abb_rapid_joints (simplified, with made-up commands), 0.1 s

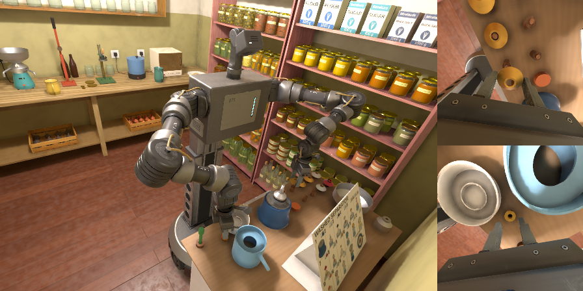R joints 93 43 -120 121 -58 -13 -81, 425 -266 915, 4 9 -99, 90 -43 0, 35. L joints 98 28 -118 128 -66 -9 64, 398 205 950, 0 0 -100, 85 -53 0, 53. Torso joints 814. Base. Camera 817 -680 1685, -64 54 -55, 59 80 11
T_ROB_R: MoveAbsJ [93.5,42.8,-120.3,121.3,-58.4,-12.9,-80.9], v10, fine, tool0;
T_ROB_R: g_MoveTo 35.1;
T_ROB_L: MoveAbsJ [97.9,28.4,-118.1,127.7,-66.2,-9.1,63.7], v10, fine, tool0;
T_ROB_L: g_MoveTo 53.1;
Set_torso [814.2];
Set_base [0.0,0.0,0.0];

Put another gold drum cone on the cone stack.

T_ROB_L: MoveAbsJ [103.4,23.7,-114.2,127.5,-67.8,-1.3,68.8], v400, fine, tool0;
T_ROB_L: g_MoveTo 51.1;
Set_base [-0.1,0.0,0.0];
